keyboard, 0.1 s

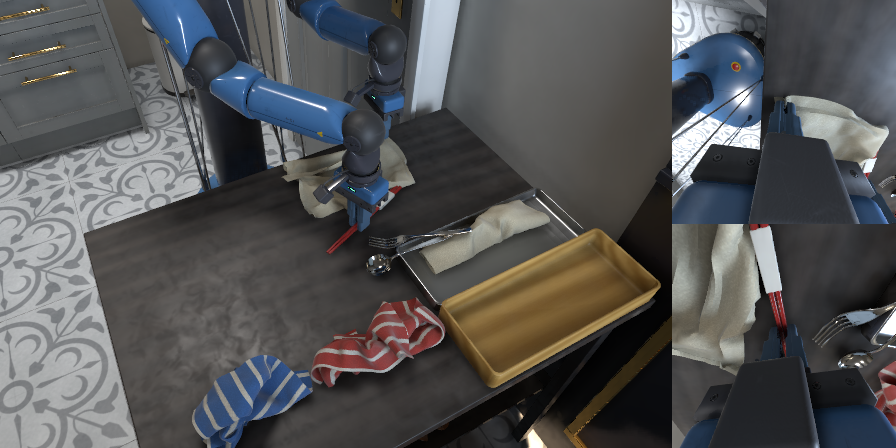R 42 774 675, 0 100 0, 76 0 -65, 11. L 100 771 942, 0 100 0, 43 0 -90, 3. Base. Camera 790, 0 76 65, 100 1 0

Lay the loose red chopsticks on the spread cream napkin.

R> a2 s2 q1 x4 L> z2
